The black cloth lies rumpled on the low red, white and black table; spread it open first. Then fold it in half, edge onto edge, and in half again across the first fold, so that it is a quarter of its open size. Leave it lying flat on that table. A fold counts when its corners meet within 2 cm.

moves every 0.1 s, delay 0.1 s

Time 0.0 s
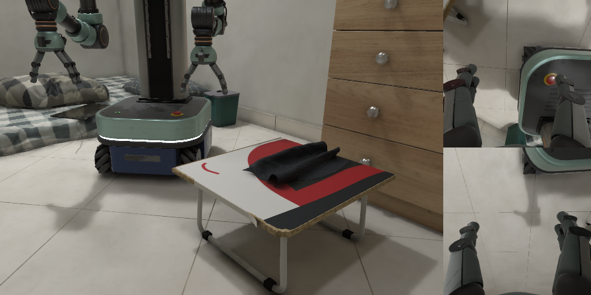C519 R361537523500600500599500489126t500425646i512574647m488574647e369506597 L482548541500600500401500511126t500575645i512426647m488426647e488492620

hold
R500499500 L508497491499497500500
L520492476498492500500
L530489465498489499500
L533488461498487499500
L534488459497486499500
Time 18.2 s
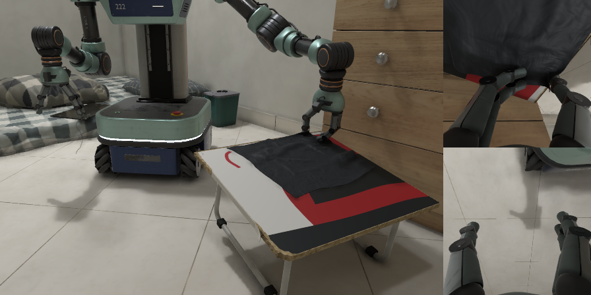C519 R361564523500600500599500489126t500425646i512574647m488574647e369532598 L570572482500598518429487569021t500546649i512507642m488509641e542502544

L499496497t500450487i500502499m500502499
L504504494i500502499m500502499
Lt500463487m500502499
L503503493496499497500i500502499m500502499
L502502493t500466487i500502499m500502499
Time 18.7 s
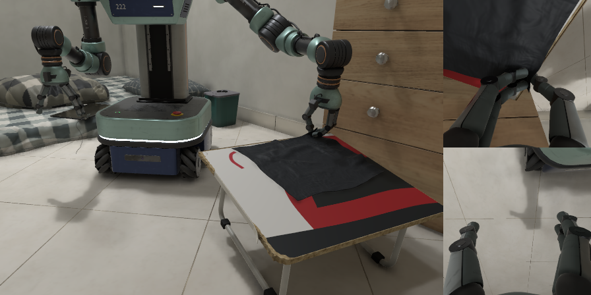C519 R361564523500600500599500489126t500425646i512574647m488574647e369532597 L569571483501598519428488569000t500525648i512509641m488512640e543502546

L502501494i500502498m500502498
L502501495t500469486i500502498m500503498
L501500496i500503498
R500500500 L501499497t500471486m500505497
L500499497t500471486i500504498m500506497
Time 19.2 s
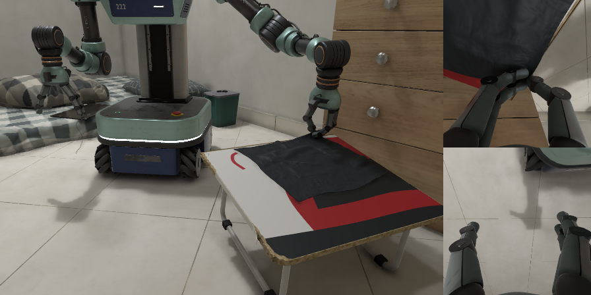C519 R361564523500600500599500489126t500425646i512574647m488574647e369532597 L569571483502598517428490569000t500519646i512510640m488510641e544502548

L500498498m500507496
L499497498t500472486i500505497
L499497499
Lt500475487m500508496
Lt500480491i500502500m500504499
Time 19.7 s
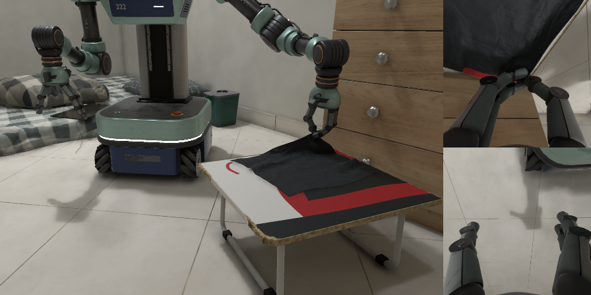C519 R361564523500600500599500489126t500425646i512574647m488574647e369532597 L569571483503599516428491569000t500516646i512508640m488509641e544502548

Lt500487494i500498502m500500501
Li500497502
hold
Li500498502
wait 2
L499500504494503497500
L497501508488506494500
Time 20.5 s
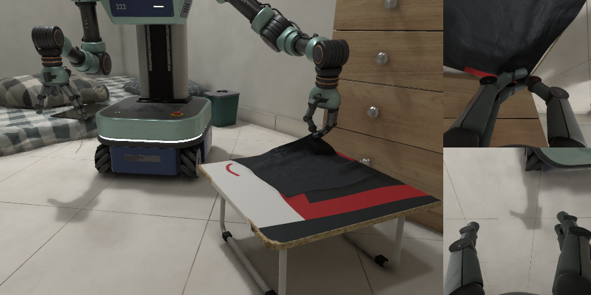C519 R361564523500600500599500489126t500425646i512574647m488574647e369532598 L569571483503599515428492569000t500516646i512508641m488509641e546501552

L496502510486508493500t500486494m500501501
L495502509486508493500
L495502509486508493500t500487494m500500501
L495502509485508494500
L496502509485508494500
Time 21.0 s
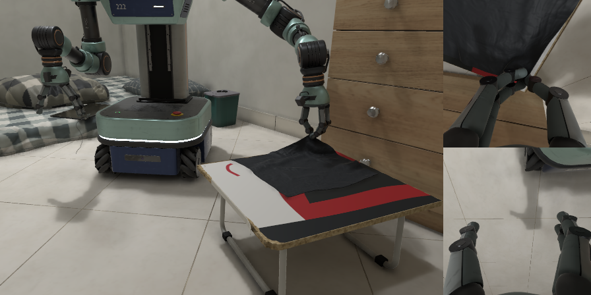C519 R361564523500600500599500489126t500425646i512574647m488574647e369532597 L568572487517598488439520577000t500516646i512508641m488508642e558488570

L496502509486508493500t500485493i500499501m500501500
L495504510486509493500t500487494i500498502m500500501
L495505510487508494500
L494505509491506497500
L495506507495503498500
